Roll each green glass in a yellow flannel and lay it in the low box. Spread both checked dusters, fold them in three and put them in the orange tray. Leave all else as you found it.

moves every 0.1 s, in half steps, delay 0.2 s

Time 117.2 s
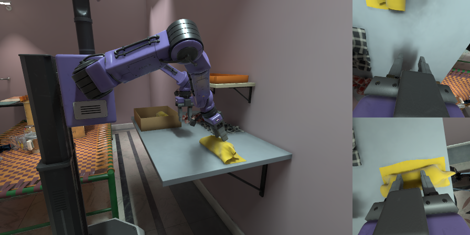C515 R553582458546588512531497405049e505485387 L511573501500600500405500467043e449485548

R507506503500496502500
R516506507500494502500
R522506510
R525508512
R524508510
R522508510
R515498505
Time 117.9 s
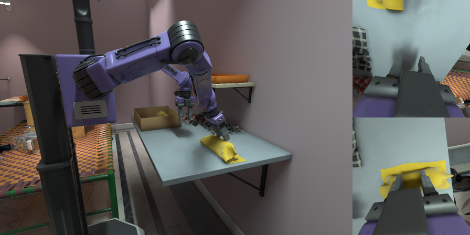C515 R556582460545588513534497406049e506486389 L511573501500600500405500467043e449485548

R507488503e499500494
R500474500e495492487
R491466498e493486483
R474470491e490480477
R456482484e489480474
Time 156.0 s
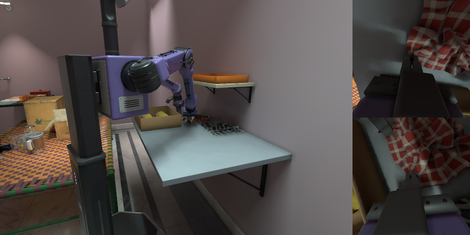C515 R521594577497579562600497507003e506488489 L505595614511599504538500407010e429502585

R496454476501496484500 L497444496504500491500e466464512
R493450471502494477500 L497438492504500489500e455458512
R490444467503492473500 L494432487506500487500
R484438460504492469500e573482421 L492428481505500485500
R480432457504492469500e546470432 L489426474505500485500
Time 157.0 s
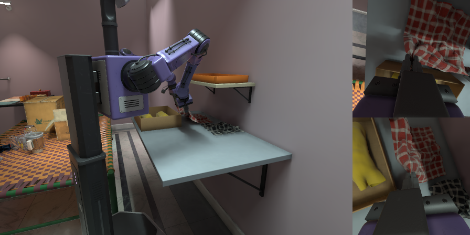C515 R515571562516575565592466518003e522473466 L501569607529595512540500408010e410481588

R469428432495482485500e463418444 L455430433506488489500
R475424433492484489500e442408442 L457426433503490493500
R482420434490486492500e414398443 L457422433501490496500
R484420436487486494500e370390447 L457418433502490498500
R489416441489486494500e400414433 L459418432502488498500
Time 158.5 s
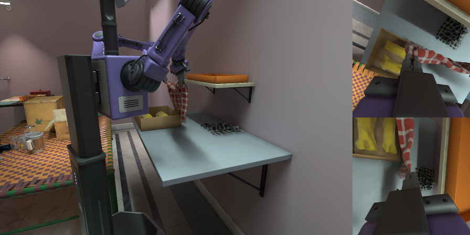C515 R507519528512582555574455550003e517454417 L480518569536590526559500420010e380460575

R513404469494492491500e518524474 L497406462502490498500e515500503
R506422479495494495500e509514484 L497424470e517498503
R504452489497496496500 L497454482502496498500e513498502
L501478492
hold
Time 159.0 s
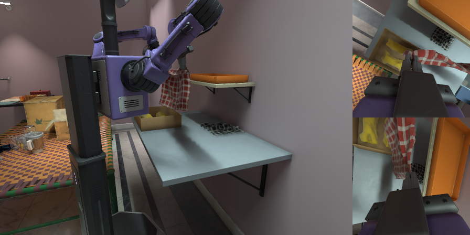C515 R509501522514584553568453556003e521459411 L479500562536588530564500423010e382460576

hold
hold
hold
hold
hold
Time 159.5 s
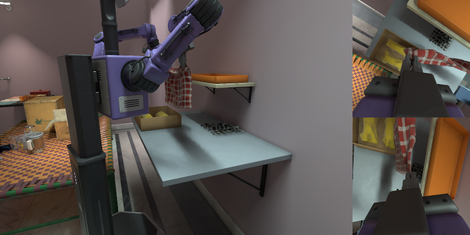C515 R510500522514584553568453557003e521459411 L480500561536588530564500423010e382460576

hold
hold
hold
hold
hold
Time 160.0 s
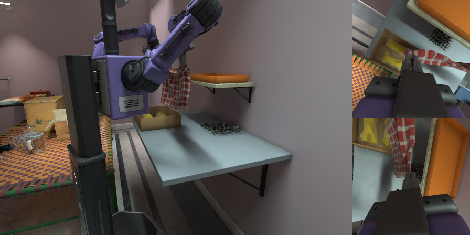C515 R510500522514584553568453557003e521459411 L480500561536588530564500423010e382460576

hold
hold
hold
hold
hold
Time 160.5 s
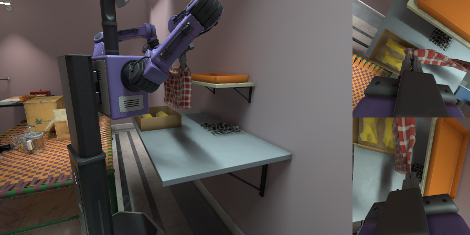C515 R510500522514584553568453557003e521459411 L480500561536588530564500423010e382460576

hold
hold
hold
hold
hold
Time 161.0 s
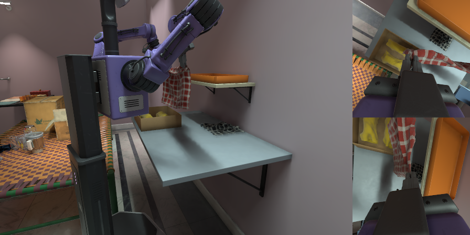C515 R510500522514584553568453557003e521459411 L480500561536588530564500423010e382460576

hold
hold
hold
hold
hold
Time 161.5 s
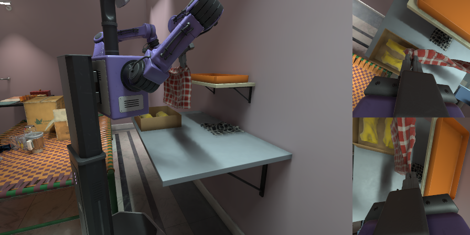C515 R510500522514584553568453557003e521459411 L480500561536588530564500423010e382460576

hold
hold
hold
hold
hold
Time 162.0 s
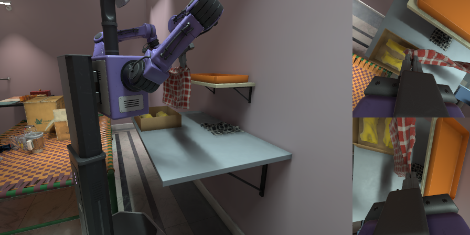C515 R510500522514584553568453557003e521459411 L480500561536588530564500423010e382460576

hold
hold
hold
hold
hold
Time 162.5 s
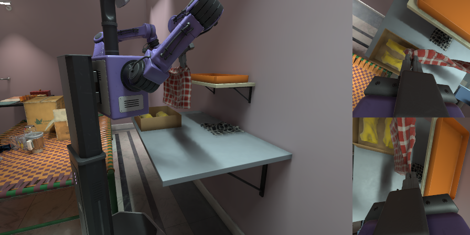C515 R510500522514584553568453557003e521459411 L480500561536588530564500423010e382460576

hold
hold
B499500498
B495500488
B488500470
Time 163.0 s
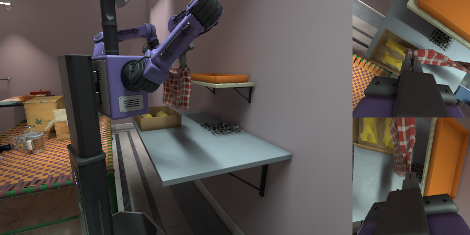C515 R510500522514584553568453556003e521459411 L480500561536588530564500423010e382460576

L499498496 B480501452
R498498490 L499496492 B474501440
B471501436
R497498494 B471501436
L498500502 B475501441
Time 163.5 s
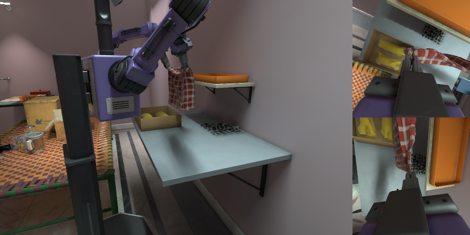C515 R511500503522584550575453546003e508459395 L487500546540588524552500415010e391460575

B480501452
B488500469
hold
R503502506 L501502506
R503502508
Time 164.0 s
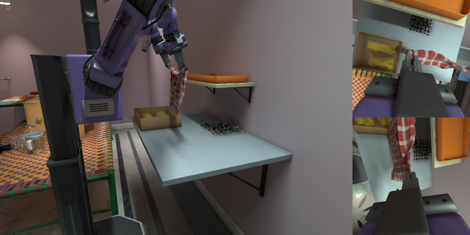C515 R506500481530584546582453533003e484459373 L490499528544588518538500407010e402460572

hold
L498498498
hold
hold
hold
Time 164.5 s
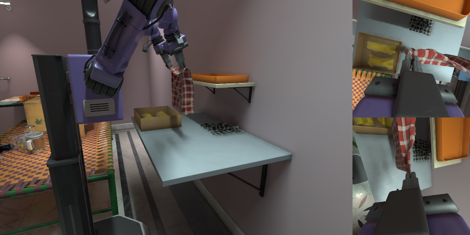C515 R507500482530584546582453533003e484459373 L491500529544588518538500407010e402460572

hold
hold
hold
hold
hold
